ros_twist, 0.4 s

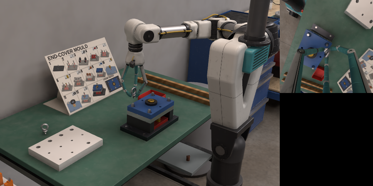R 533 -169 1017, 1 -1 -100, 100 0 1, 17, tips 0 -14 199, 15 8 199, -12 7 199. Base. Camera -413 1047 1735, 55 -73 -42, -79 -61 3

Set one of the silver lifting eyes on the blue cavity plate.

twist: {linear: {x: -0.171, y: -0.112, z: -0.024}, angular: {x: 0.00, y: 0.00, z: 0.00}}
gripper: {position: 0.002}
thumb: {thumb_x: 0.000, thumb_y: -0.007, thumb_z: 0.002}
index: {index_x: 0.008, index_y: 0.006, index_z: 0.004}
middle: {middle_x: -0.010, middle_y: 0.005, middle_z: 0.003}
cmd_vel: {linear: {x: 0.000, y: 0.000}, angular: {z: 0.000}}
